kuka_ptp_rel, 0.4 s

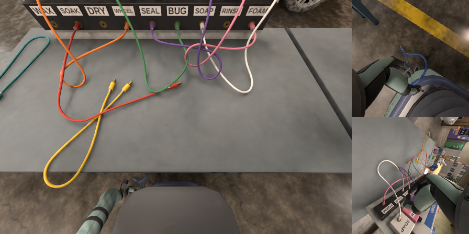R joints 111 115 -62 117 150 -69 -74, 496 -306 1076, 80 -1 -59, -18 95 -27, 0, tips 15 32 90, 16 48 92, 5 37 62. L joints -4 12 -7 60 58 -42 60, 184 215 289, -7 -81 -58, -23 -55 80, 33, tips 13 -16 104, 18 -61 105, 4 -61 105. Torso joints 105. Base. Head 0 45. Camera 236 -1 1179, 44 0 -90, 0 -100 0

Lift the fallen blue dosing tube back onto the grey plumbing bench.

R: PTP_REL {A1 -0.04, A2 -0.01, A3 -0.06, A4 0.01, A5 -0.03, A6 0.07, A7 -0.06}
L: PTP_REL {A1 1.75, A2 0.08, A3 -4.27, A4 -3.65, A5 0.07, A6 4.95, A7 0.47}
